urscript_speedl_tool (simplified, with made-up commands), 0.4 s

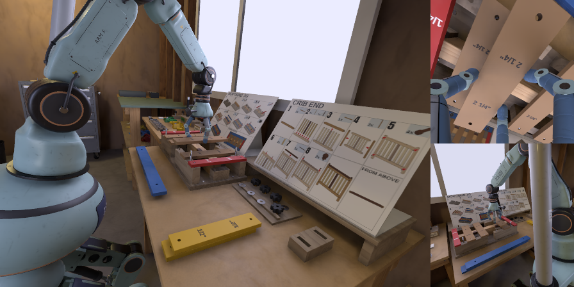R -47 213 811, 0 100 -1, -48 1 88, 73, tips 0 -47 147, 38 22 146, -37 22 146. Base. Camera 340, 2 28 96, 100 -8 0

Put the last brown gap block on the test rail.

speedl(in_tool([-0.047, 0.103, 0.067, 0.00, 0.00, 0.06]), a=5)
rq_move(151)
set_thumb([0.000, 0.000, 0.000])
set_index([0.000, 0.000, 0.000])
set_middle([0.000, 0.000, 0.000])
set_base([0.000, 0.000, 0.000])
